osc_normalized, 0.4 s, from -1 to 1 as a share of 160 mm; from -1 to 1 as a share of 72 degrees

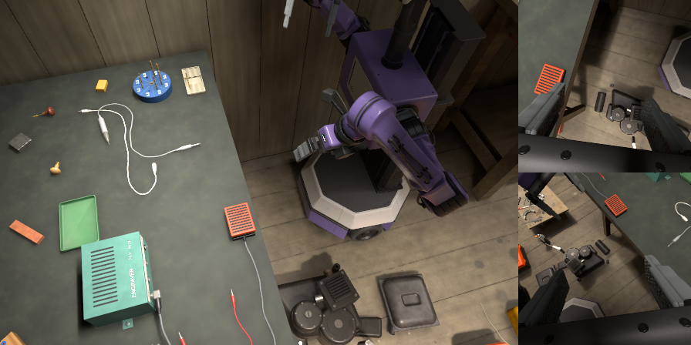R 387 85 370, 32 58 -75, 91 -41 7, 94. L 420 354 222, 32 -30 -90, -94 -21 -26, 94. Base. Camera 672 849 981, -12 -52 -85, -98 20 1

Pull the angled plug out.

[0.000, 0.000, 0.000, 0.000, 0.000, 0.000, -1.00, 0.000, 0.000, 0.000, 0.000, 0.000, 0.000, -1.00, 0.703, 0.012, 0.026]
